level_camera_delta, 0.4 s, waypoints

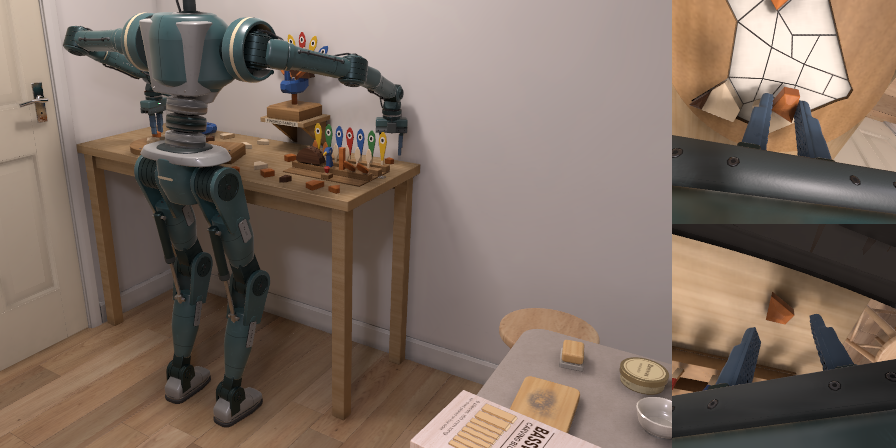R 196 596 2275, 0 100 0, 100 0 -6, 53. L -695 571 2505, 0 100 0, -45 0 -89, 24. Base. Camera 643, 0 36 93, 100 0 0

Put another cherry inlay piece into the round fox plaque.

R500500500 L499502501499500500498 B500500500
